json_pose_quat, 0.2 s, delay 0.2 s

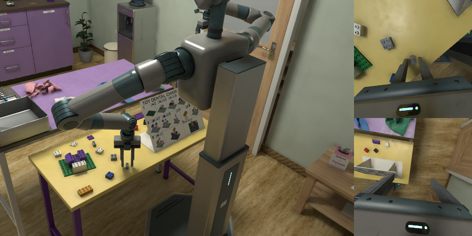R 444 -420 466, 0 0 -100, 0 -100 0, 128. L 250 298 28, -1 0 -100, -60 -80 1, 36. Base. Camera -763 1055 1134, 57 -62 -54, -69 -72 9
{"right": {"position": [0.444, -0.420, 0.466], "rotation": [0.000, 1.000, 0.000, -0.001], "gripper": 0.128}, "left": {"position": [0.250, 0.298, 0.028], "rotation": [0.001, 0.948, -0.319, -0.005], "gripper": 0.036}, "base": [0.000, 0.000, 0.000]}

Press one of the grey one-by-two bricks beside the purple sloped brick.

{"right": {"rotation": [0.001, 1.000, 0.000, -0.001]}, "left": {"position": [0.249, 0.298, 0.021], "rotation": [0.002, 0.948, -0.319, -0.004]}}
